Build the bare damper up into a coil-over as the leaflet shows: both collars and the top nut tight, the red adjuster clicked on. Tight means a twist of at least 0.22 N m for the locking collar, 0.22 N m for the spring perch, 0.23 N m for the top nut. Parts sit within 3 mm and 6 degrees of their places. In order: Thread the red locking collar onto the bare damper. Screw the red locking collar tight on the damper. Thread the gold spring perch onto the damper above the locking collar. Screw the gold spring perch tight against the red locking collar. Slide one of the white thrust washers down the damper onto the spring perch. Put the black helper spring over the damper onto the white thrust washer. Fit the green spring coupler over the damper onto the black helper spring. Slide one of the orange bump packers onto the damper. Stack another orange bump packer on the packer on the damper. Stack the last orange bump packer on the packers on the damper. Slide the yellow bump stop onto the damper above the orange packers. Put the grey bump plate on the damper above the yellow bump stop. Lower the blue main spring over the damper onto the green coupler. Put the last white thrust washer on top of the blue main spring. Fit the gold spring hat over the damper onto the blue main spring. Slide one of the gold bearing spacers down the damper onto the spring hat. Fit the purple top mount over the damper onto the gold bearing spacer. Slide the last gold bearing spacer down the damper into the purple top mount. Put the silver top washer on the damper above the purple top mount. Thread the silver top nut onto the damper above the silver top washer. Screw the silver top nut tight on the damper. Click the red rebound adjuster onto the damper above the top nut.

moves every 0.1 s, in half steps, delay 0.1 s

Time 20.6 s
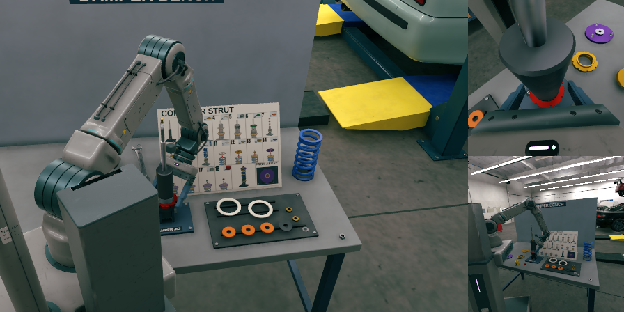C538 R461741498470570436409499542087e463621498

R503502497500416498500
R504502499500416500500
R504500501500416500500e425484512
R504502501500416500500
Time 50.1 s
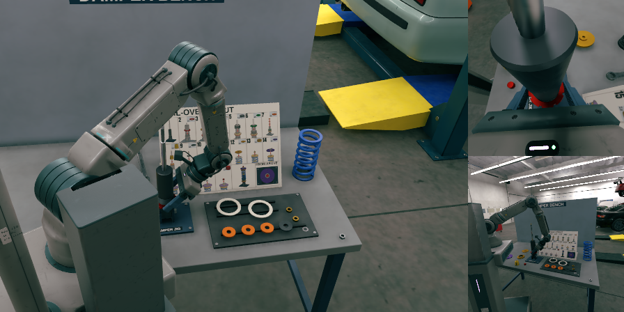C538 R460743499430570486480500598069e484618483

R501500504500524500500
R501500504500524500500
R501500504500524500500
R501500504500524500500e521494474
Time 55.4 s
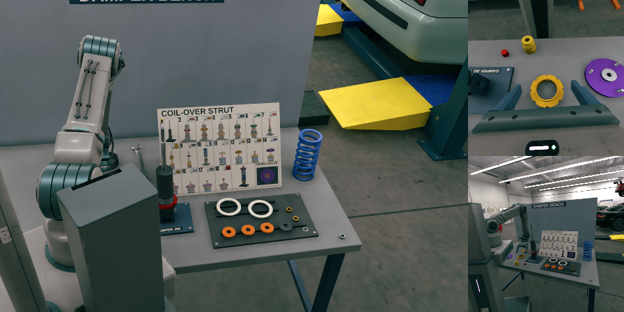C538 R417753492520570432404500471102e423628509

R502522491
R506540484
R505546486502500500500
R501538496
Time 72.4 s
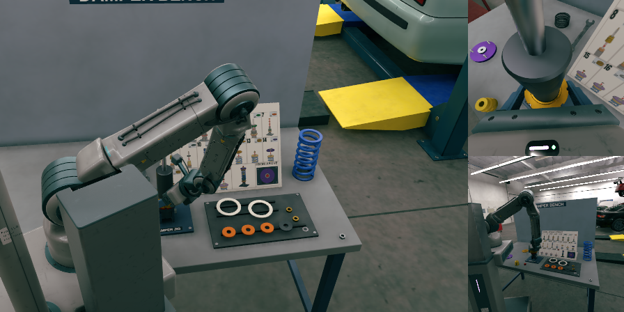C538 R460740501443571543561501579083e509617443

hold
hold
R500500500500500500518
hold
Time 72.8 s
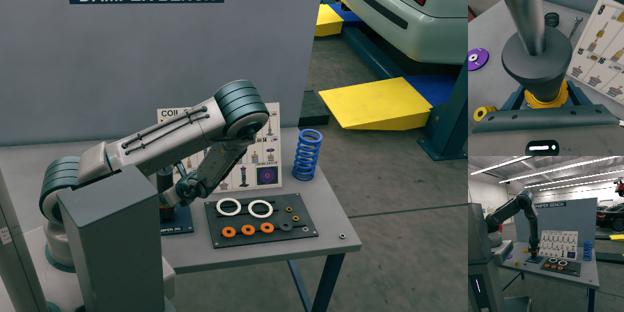C538 R460740501446571546566501576083e510618440

hold
hold
hold
R500500500500486500500
R500500498500468500500
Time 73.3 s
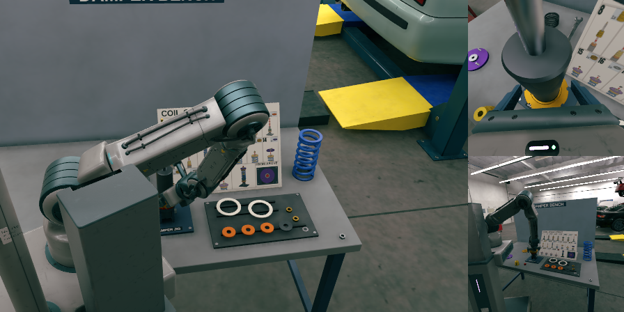C538 R460740501446571546565501576101e509617443

R496500501500448500500
R496500499500432500500
R497500497500422500500
R499500494500416500500
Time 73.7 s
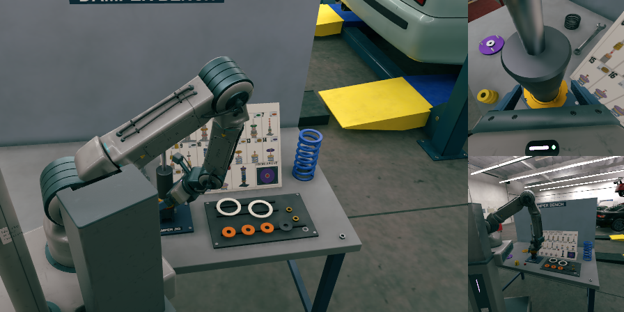C538 R460740500432570521530500595101e497614464

R500500492498412500500
R501500494498412500500
R499502496500412500500
R501502496500412500500
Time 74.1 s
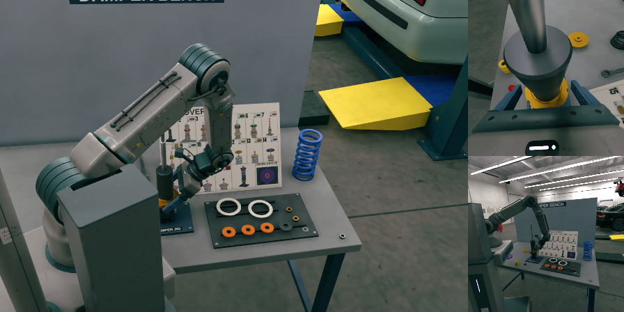C538 R460740499431570483476500597101e488616477

R501500496500412500500
R501500496500414498500e439514554
R501500496500414498500
R503502495500412500500
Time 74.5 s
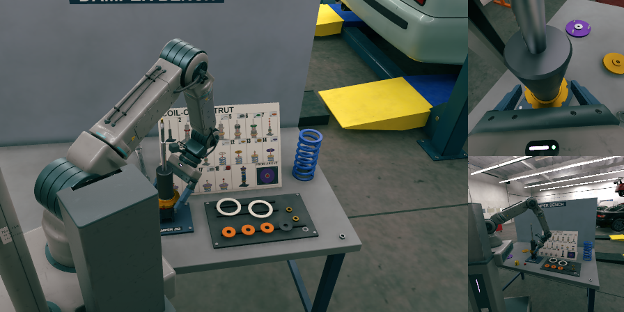C538 R461740498454570445423500564101e476620490

R504502499500412500500
R504500499500412500500
R504500499500414500500
R504500499500414500500e426484518
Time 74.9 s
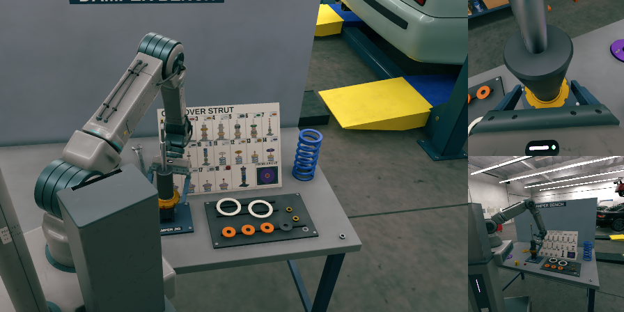C538 R462740497495570429400500507101e460620499

R504500501500412500500
R502500501500412500500
R502500501500414500500
R501500504500414500500e424474500
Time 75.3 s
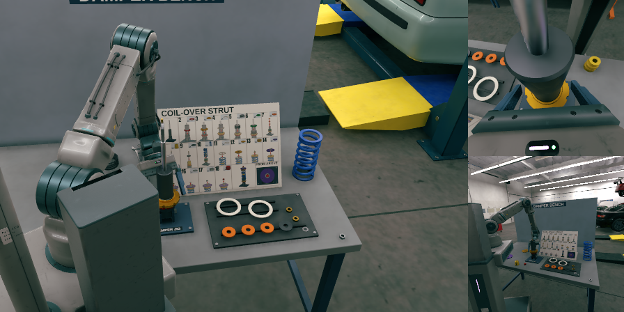C538 R463740497538570440416499446101e444616502

R503500503500414500500
R501500504502414500500
R501498504502418500500e424484492
R501498504500426500500
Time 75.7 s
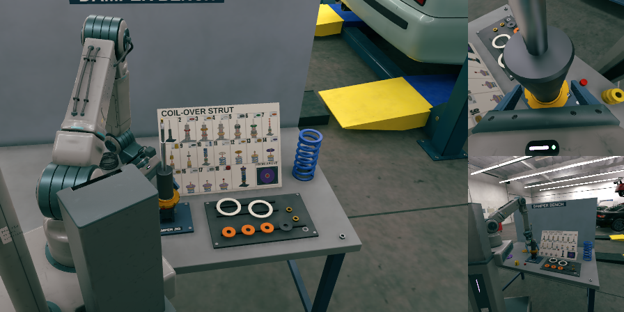C538 R464740498567571478470499405101e424610501

R501500504500442500500
R499500502500458500475
R499500502500478500500
R500500500500492500500
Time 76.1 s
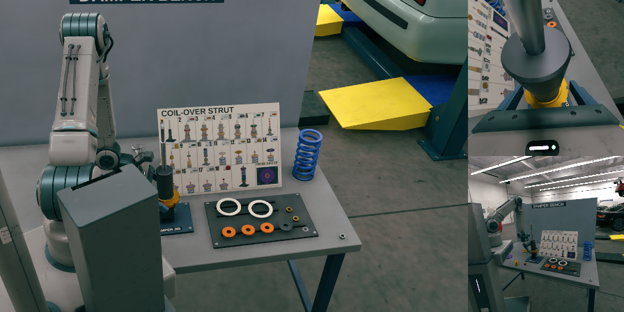C538 R464740499570571504506499400085e418610500

hold
hold
R500500498500514500500
R501500498500530500500
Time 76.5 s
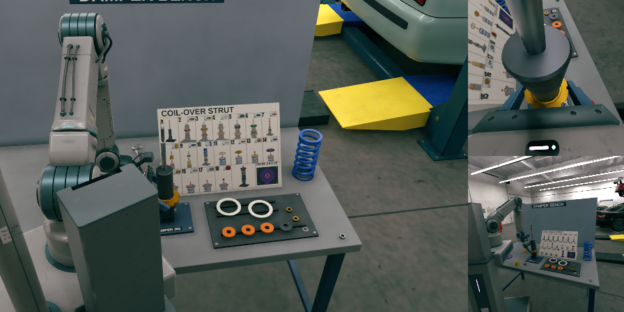C538 R464740499570571506510499400085e418610500

R501500498500548500500
R501500496500562500500e542504504
R501500496500570500500
R499500496500572500500e570514508
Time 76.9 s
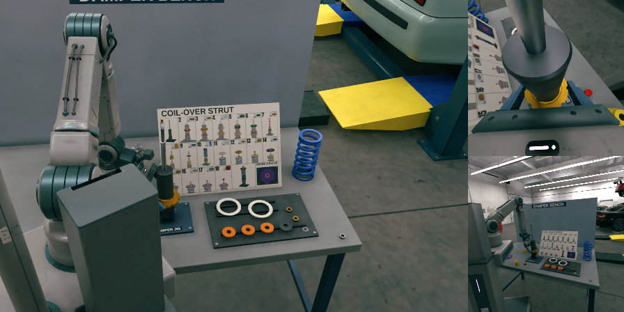C538 R464740499569571483477499403085e422610501

R499500496500572500500
R499500496500572500500
R499500496500572500500
R497500497500574500500e572522499
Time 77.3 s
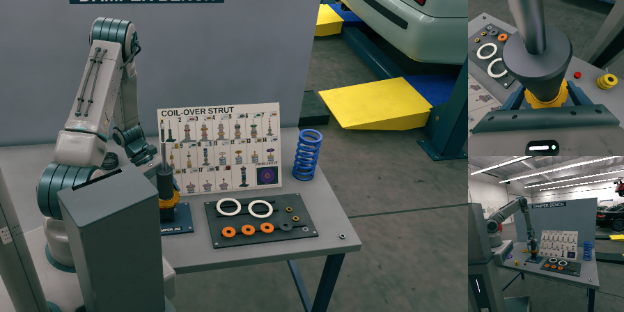C538 R463740498548571448427499432085e440614502

R497500497500574500500
R497500497500574500500
R496500499500574500500
R496500499500574500500
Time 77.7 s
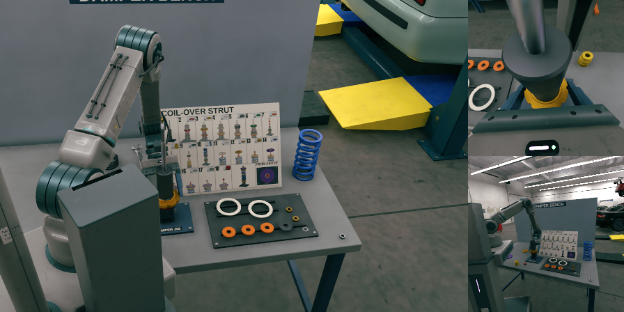C538 R462740497515570431402499479085e454618501

R496500499500572500500e569512479
R496500501500572500500
R496500501500574500500
R496500501500574500500
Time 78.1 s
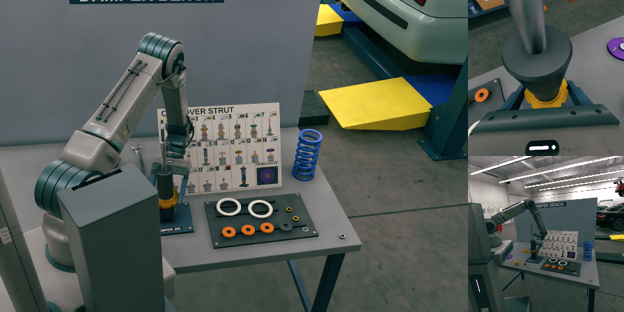C538 R461740497477570433405500532085e467620496

R497500503500572500500
R497500503500572500500
R497500503500572500500
R497500505500572500500e557488447
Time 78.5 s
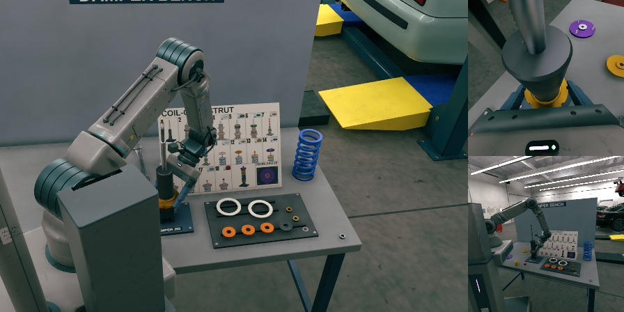C538 R460740498450570450430500571085e476619490

R497500505500572500500
R497500505500574500500
R499500504500574500500
R499500504500572502500
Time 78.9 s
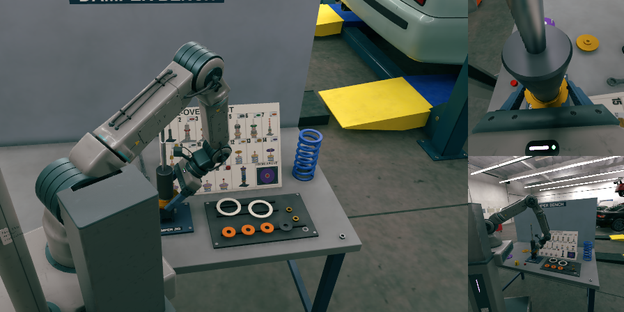C538 R460740499431571483476500597085e487616478

R499500506500572502500
R501500506500572500500
R501500506500568500500
R501500506500564500500e559510402
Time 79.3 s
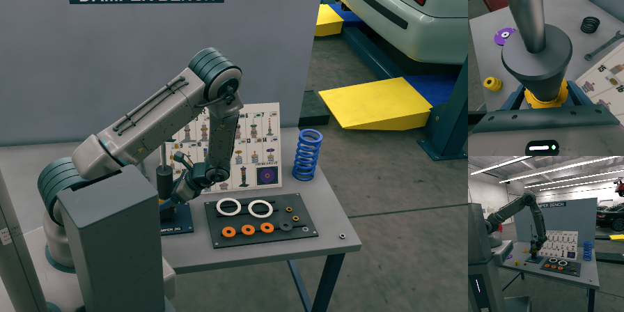C538 R460740500433570525535500594085e500613459

R501500504500552500500
R501500504500538502500
R500500502500520502500
hold
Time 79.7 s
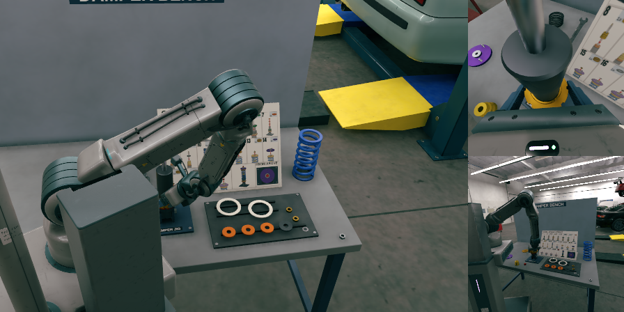C538 R460740500446571546565501576085e509617443

R499500502500502500500
hold
hold
R499500502500498500516
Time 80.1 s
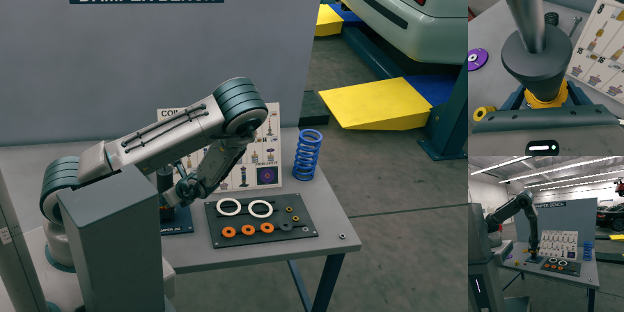C538 R460740501447571547566501575085e509618442

hold
hold
hold
hold
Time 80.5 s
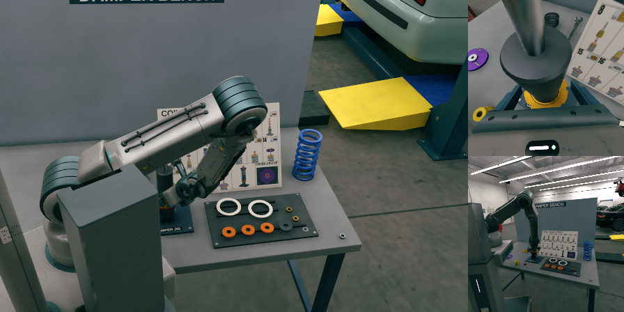C538 R460740501446571546566501576101e509618442

R500500498500488500500
R500500498500470500500
R498500499500448500500
R498500499500432500500
